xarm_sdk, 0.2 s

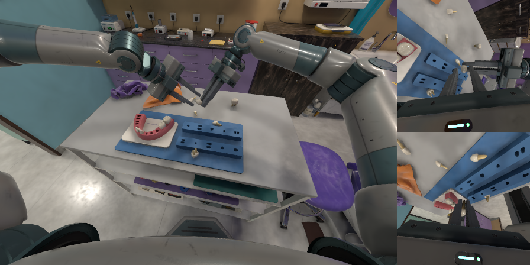R 587 8 160, -31 53 -79, -86 -50 0, 11. L 568 44 194, 33 -59 -74, 47 -58 67, 34. Base. Camera 132 5 514, 63 3 -77, 5 -100 0
right.set_servo_cartesian([587.0, 7.6, 160.1, -179.7, 37.5, -59.5])
right.set_gripper_position(75)
left.set_servo_cartesian([568.2, 44.2, 194.0, 137.9, 5.1, 34.8])
left.set_gripper_position(228)
base.move(0.0, 0.0, 0.0)

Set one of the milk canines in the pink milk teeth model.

right.set_servo_cartesian([587.6, 6.8, 159.8, -179.8, 37.5, -59.6])
right.set_gripper_position(0)
left.set_servo_cartesian([575.5, 31.7, 182.2, 139.1, 7.0, 35.9])
